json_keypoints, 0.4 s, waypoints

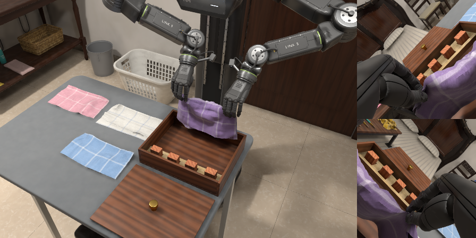R 429 94 169, 15 3 -99, 97 16 15, 0, tips 13 32 105, 19 42 106, 3 40 106, -11 39 102, -24 40 92. L 429 259 169, 15 -2 -99, -98 15 -15, 0, tips 15 -35 105, 16 -48 104, 3 -43 106, -10 -40 102, -23 -41 92. Base. Camera 1209 502 848, -66 -36 -66, -48 87 0
{"right": {"points": [410.8, 91.1, 288.0, 419.3, 92.7, 167.9, 438.8, 95.8, 171.0], "thumb": [13.0, 32.4, 104.7], "index": [18.5, 42.4, 105.6], "middle": [2.5, 39.8, 105.7], "ring": [-10.5, 38.6, 101.7], "little": [-23.6, 40.0, 91.8]}, "left": {"points": [411.1, 261.7, 287.9, 419.2, 260.9, 167.7, 438.8, 258.0, 170.7], "thumb": [14.6, -35.3, 105.2], "index": [15.8, -47.9, 104.2], "middle": [3.5, -42.7, 106.2], "ring": [-10.4, -39.5, 101.7], "little": [-22.8, -40.5, 91.9]}, "base": [0.0, 0.0, 0.000]}

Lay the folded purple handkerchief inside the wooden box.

{"right": {"points": [397.8, 91.1, 266.9, 404.4, 92.9, 146.7, 423.9, 96.1, 149.5], "thumb": [18.4, 69.5, 81.7], "index": [14.7, 19.6, 93.3], "middle": [5.0, 28.2, 98.6], "ring": [-10.5, 38.5, 101.7], "little": [-23.4, 40.8, 91.8]}, "left": {"points": [396.8, 261.6, 266.7, 403.1, 261.2, 146.5, 422.7, 258.2, 149.2], "thumb": [18.8, -73.6, 80.1], "index": [16.7, -30.9, 96.2], "middle": [4.4, -29.2, 98.9], "ring": [-10.4, -39.6, 101.7], "little": [-23.1, -40.2, 91.6]}, "base": [0.1, 0.0, 0.000]}
